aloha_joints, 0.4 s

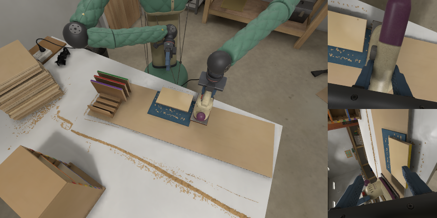R joints 79 27 -113 133 5 -112 26, 614 -21 948, 90 -15 -40, -40 7 -92, 77. L joints 93 36 -101 92 -88 80 -150, 855 155 990, 0 0 -100, 43 90 -1, 34. Torso joints 720. Base. Camera 1306 -75 1669, -49 1 -87, 8 100 -3
[1.627, 0.634, -1.765, 1.598, -1.535, 1.404, -2.625, 0.31, 1.385, 0.466, -1.968, 2.321, 0.092, -1.950, 0.457, 0.70, 0.720, 0.000, 0.000, 0.000]

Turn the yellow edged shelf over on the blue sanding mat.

[1.624, 0.649, -1.758, 1.569, -1.538, 1.413, -2.668, 0.22, 1.407, 0.386, -1.992, 2.289, 0.188, -2.025, 0.555, 0.70, 0.722, 0.000, 0.000, 0.001]
